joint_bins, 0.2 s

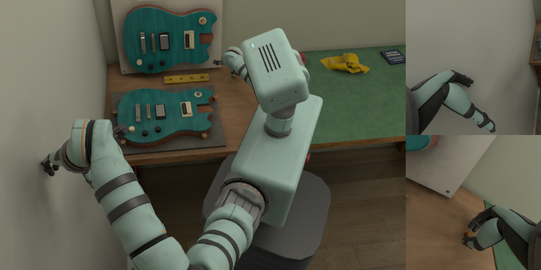R joints 6 36 29 70 23 -89 87, 314 -691 12, 0 0 -100, -1 -100 0, 21, tips 13 23 104, 17 56 105, 4 56 105. L joints 17 123 21 108 144 -94 61, 347 343 544, 0 0 -100, -100 0 0, 81, tips 13 10 103, 18 -89 104, 4 -90 105. Torso joints 396. Base. Camera -67 665 1223, 24 -60 -76, -92 -39 2

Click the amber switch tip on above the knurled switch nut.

128 128 127 125 126 132 128 65 128 128 128 128 128 128 128 128 128 128 128 128 128 128 128 128 255 128 128 128 128 128 128 128 128 128 128 128 128 128
